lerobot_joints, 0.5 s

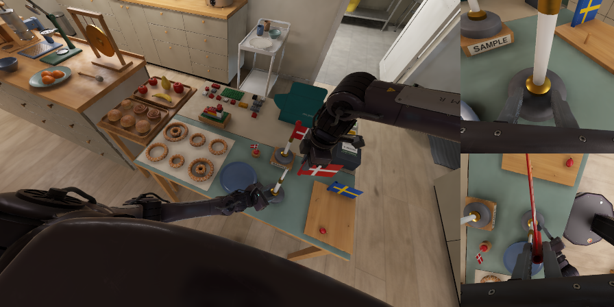R joints 103 28 -113 96 -72 10 55, 491 -120 335, 0 0 -100, -98 -21 0, 14. L joints 17 15 -68 60 6 0 -150, 483 -54 41, 60 -60 -53, -71 -71 0, 40. Torso joints 946. Base. Camera 120 23 845, 54 18 -82, 32 -95 0
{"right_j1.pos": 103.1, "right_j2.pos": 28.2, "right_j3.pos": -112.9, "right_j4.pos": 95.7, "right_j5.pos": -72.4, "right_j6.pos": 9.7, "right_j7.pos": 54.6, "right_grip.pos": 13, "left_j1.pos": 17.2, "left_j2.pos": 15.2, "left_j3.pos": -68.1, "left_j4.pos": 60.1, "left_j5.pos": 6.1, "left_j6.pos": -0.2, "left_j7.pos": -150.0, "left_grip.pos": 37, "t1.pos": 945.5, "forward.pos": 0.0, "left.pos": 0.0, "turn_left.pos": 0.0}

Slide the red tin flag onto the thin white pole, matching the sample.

{"right_j1.pos": 104.9, "right_j2.pos": 19.3, "right_j3.pos": -113.6, "right_j4.pos": 88.7, "right_j5.pos": -71.7, "right_j6.pos": 14.6, "right_j7.pos": 74.0, "right_grip.pos": 0, "left_j1.pos": 17.4, "left_j2.pos": 14.6, "left_j3.pos": -68.4, "left_j4.pos": 58.3, "left_j5.pos": 5.2, "left_j6.pos": -1.0, "left_j7.pos": -149.9, "left_grip.pos": 37, "t1.pos": 943.1, "forward.pos": 0.0, "left.pos": 0.0, "turn_left.pos": 0.0}
